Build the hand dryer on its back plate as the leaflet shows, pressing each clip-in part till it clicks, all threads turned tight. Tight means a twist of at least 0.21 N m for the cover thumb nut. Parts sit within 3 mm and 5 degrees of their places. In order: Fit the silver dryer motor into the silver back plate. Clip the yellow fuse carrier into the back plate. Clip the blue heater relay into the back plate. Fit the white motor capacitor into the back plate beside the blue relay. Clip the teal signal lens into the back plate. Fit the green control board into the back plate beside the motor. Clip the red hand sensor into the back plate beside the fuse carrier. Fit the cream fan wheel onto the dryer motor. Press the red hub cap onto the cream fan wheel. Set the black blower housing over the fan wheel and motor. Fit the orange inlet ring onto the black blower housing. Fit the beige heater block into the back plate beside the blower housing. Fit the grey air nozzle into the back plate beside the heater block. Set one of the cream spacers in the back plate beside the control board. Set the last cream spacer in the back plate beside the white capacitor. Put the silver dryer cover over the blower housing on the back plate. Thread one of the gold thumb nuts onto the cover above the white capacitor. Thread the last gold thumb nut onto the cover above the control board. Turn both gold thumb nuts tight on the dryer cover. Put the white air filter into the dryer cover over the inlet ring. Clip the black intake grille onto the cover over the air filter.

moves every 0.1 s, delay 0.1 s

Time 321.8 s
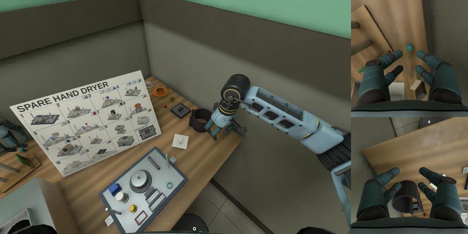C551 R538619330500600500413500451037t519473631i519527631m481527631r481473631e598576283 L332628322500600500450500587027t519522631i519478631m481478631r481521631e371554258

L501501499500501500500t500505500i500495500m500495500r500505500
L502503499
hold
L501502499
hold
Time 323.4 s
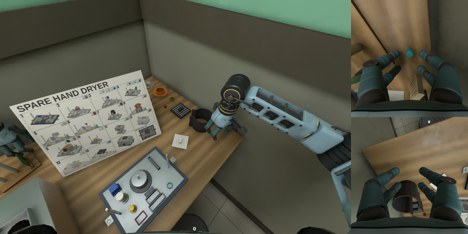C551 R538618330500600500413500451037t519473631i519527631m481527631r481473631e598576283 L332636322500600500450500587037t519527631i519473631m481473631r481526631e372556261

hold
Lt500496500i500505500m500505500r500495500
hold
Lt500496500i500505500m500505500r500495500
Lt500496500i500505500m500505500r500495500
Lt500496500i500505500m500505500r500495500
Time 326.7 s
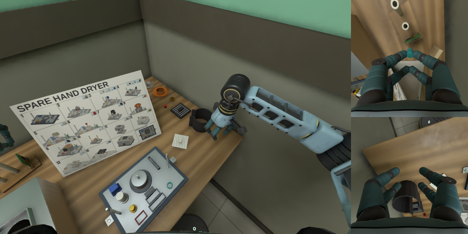C550 R538618330500600500413500451037t519473631i519527631m481527631r481473631e598576283 L357600305498600500456499590008t519513630i519489630m481494629r481505629e368552228

L564481482499506500500e503505490
L566485487499506500500
L567487491499506501500
L568490495498506501500
L569493498498506501500
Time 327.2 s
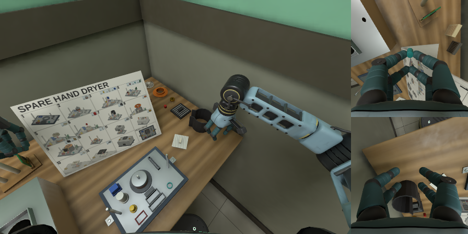C550 R538619330500600500413500451037t519473631i519527631m481527631r481473631e597576283 L381593299495600500463499593008t519513630i519489630m481494629r481505629e368553226

L569496502498506501500
L569498505498506501500
L569500508499506501500
L569502511499506500500
L568504513499506500500
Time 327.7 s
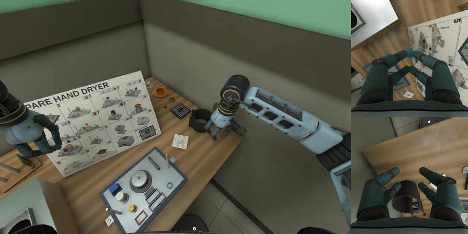C550 R538619330500600500413500451037t519473631i519527631m481527631r481473631e597576283 L408592301492600498471499596008t519513630i519489630m481494629r481505629e367549243

L565505515499506501500
L558505514499506501500
L548504513
L533503508500503500500
hold
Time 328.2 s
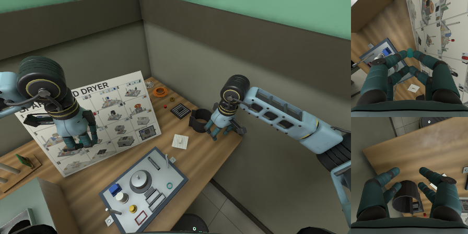C551 R538619330500600500413500451037t519473631i519527631m481527631r481473631e597576283 L430594306490599498478500597008t519513630i519489630m481494629r481505629e373547266

hold
hold
hold
hold
hold
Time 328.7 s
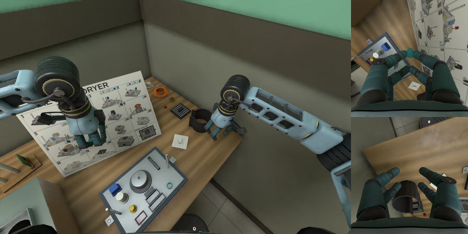C551 R538619330500600500413500451037t519473631i519527631m481527631r481473631e597576283 L433594307490600498479500598008t519513630i519489630m481494629r481505629e374547268

hold
L499500499
hold
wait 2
L515504495500501500500e505496510
L530508490
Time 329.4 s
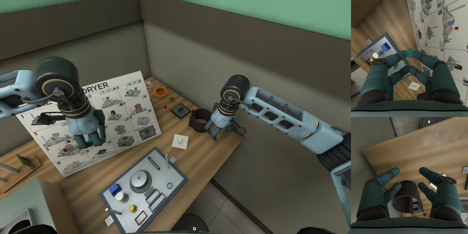C551 R538619330500600500413500451037t519473631i519527631m481527631r481473631e597576283 L433594307490600498479500598008t519513630i519489630m481494629r481505629e374546268

L546513486500502500500
L555515483500502500500
L560516481500503500500
L561515479500503500500
L561515478499504499500
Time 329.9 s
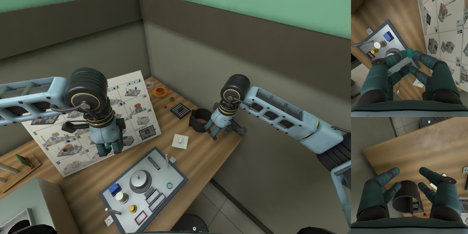C551 R538619330500600500413500451037t519473631i519527631m481527631r481473631e597576283 L452599302489599499481499598008t519513630i519489630m481494629r481505629e386545284

L562514477500504499500e552501544
L562513476500505498500e553500539
L561512475500506497500
L560512473500507496500
L558514472500508494500
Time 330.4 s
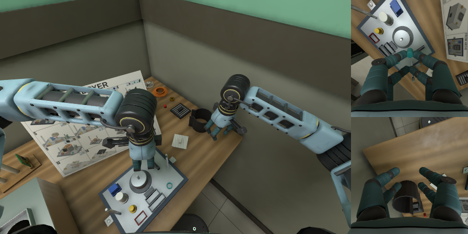C551 R538618330500600500413500451037t519473631i519527631m481527631r481473631e597576283 L476604293490600499488500599008t519513630i519489630m481494629r481505629e407545299

L550521472500508493500
L540530474500509492500
L526542480500507493500
L514551486500505495500
L506549492500503496500
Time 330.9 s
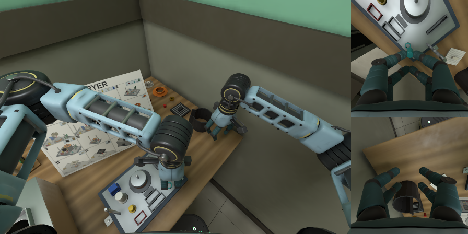C551 R538618330500600500413500451037t519473631i519527631m481527631r481473631e597576283 L493615284498600500499500600008t519513630i519489630m481494629r481505629e422552304

L502541496
L500526498
hold
hold
L499501499
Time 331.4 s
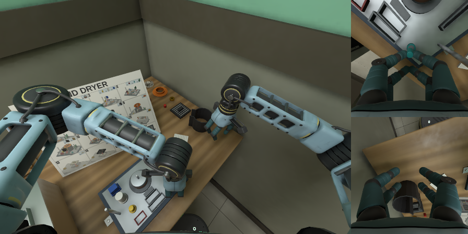C551 R538618330500600500413500451037t519473631i519527631m481527631r481473631e597576283 L494628282500600499501501600008t519513630i519489630m481494629r481505629e422558304

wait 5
L499499499
hold
hold
L499501500
L498503500
L498506501499500500500
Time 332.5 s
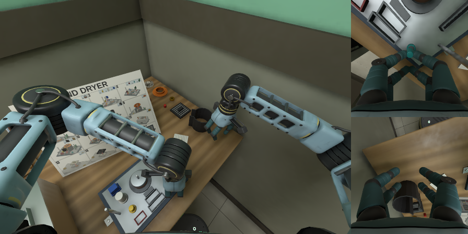C551 R538618330500600500413500451037t519473631i519527631m481527631r481473631e597576283 L494628283500600500501500600008t519513630i519489630m481494629r481505629e422558304

L498506501
L499506501
L500505500
L500505500
L500506499
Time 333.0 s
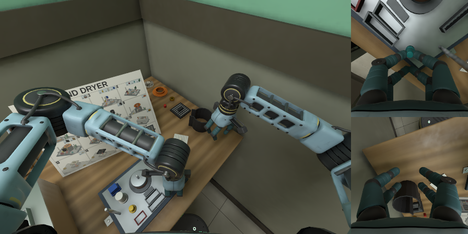C551 R538618330500600500413500451037t519473631i519527631m481527631r481473631e597576283 L494631283500600499501501600008t519513630i519489630m481494629r481505629e422560304

hold
hold
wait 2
Lt500485493i500525486m500519489r500481489
Lt500473484i500540469m500534473r500466473
Lt500463472i500549448m500543453r500457452
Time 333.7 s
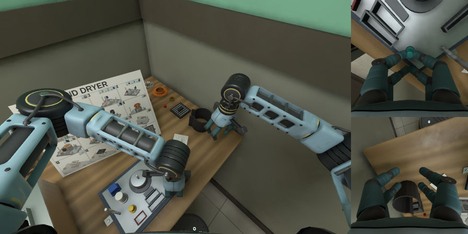C551 R538618330500600500413500451037t519473631i519527631m481527631r481473631e597576283 L494632283500600499501501600007t518513630i519489630m481495628r481505629e422560304

Lm500543452
Li500548447r500457452
hold
Lt500464474
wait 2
L499504499
L499509499
L499512499
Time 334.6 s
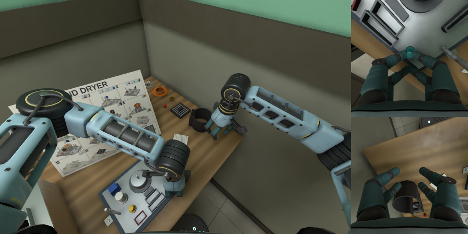C551 R538618330500600500413500451037t519473631i519527631m481527631r481473631e597576283 L494632283500600499501501600006t518512629i519489630m481496628r481504628e422560304

L499514499
L499514499t500464473i500548449
L499515499499500499500
hold
L498513499
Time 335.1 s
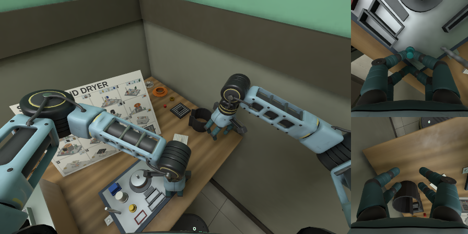C550 R538618330500600500413500451037t519473631i519527631m481527631r481473631e597576284 L494634284499600499501501600006t518512628i519490629m481496628r481504628e423561305

L498508499
L498502499
L498500499
L499498499
hold
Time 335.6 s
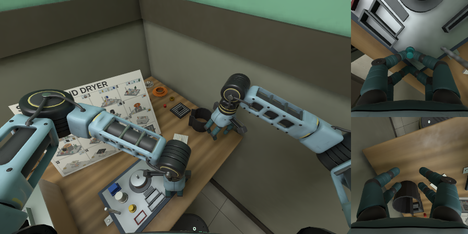C551 R538618330500600500413500451037t519473631i519527631m481527631r481473631e597576283 L494633283499600498501502600006t518512628i519490630m481496628r481504628e422561304

hold
hold
hold
L499499499
hold
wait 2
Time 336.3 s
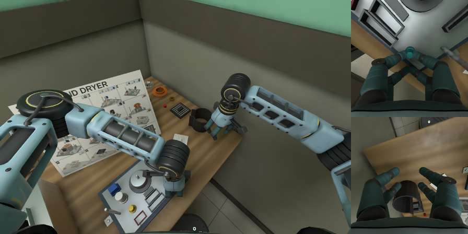C551 R538618330500600500413500451037t519473631i519527631m481527631r481473631e597576283 L494633283501600498501502600006t518512628i519490630m481496628r481504628e422561304

hold
R499489490 Lt500479489i500532479m500527480r500472480
R499478479e509486497 L499498499t500500499i500499500m500501500r500501500
R499465468e516477495 Lt500502500i500498500m500498500r500502500
R500459461e518468495 Lt500504500i500496500m500496500r500504500
R500462464e515472496 Lt500511501i500489500m500485501r500514501
R500469470e511476497 L499496499t500527501i500475500m500472502r500527502
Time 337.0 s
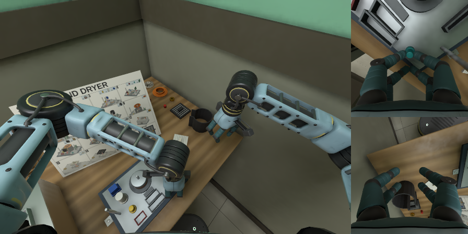C551 R538608320500600501413501451037t519473631i519527631m481527631r481473631e602568281 L494633283501600498501502600014t518516629i519486630m481492629r481508629e422561304

R500481481e506486498 L499485499502500500500t500535502i500467501m500462502r500538502
Re502491500 L499470499503500500500t500524501i500473500m500469501r500531501
L500451499
L500436499r500509499
L499430499
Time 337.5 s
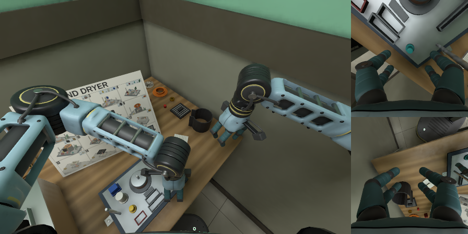C551 R538602314500600500413500451037t519473631i519527631m481527631r481473631e604564280 L494623283501600500501500600080t518549631i519453631m481453631r481547632e421554304

R499499499 L499431498
L499442498m500499500
L499455498
L499472499
hold
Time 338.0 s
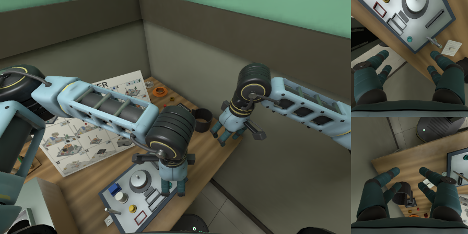C551 R538602315500600500413500451037t519473631i519527631m481527631r481473631e604564281 L494599283501600501501499600082t518549631i519451631m481451631r481549631e420544304

hold
hold
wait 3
R498499499
R497499499
hold
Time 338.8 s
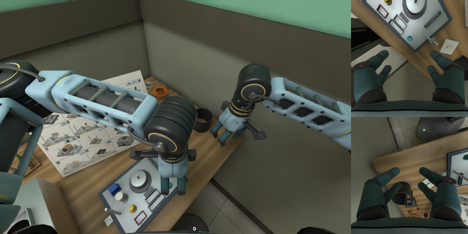C551 R538602315500600500413500451037t519473631i519527631m481527631r481473631e604564281 L494597283501600500501500600082t518549631i519451631m481451631r481549631e420544304

hold
hold
hold
B498500505
B493502518
B485504536
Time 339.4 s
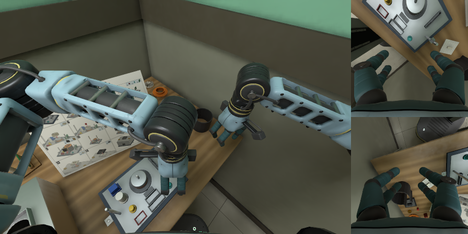C551 R537602314500600500413500451037t519473631i519527631m481527631r481473631e603564281 L494597283501600500501500600082t518549631i519451631m481451631r481549631e419544302

B478505552
B474506562
B474506564
B477505557
L501500501 B483504544
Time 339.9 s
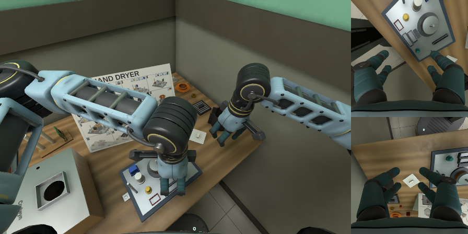C550 R538601315500600500413501451037t519473631i519527631m481527631r481473631e603564282 L494597283501600501501499600082t518549631i519451631m481451631r481549631e419544302

R502501501 B490502525
hold
hold
hold
hold
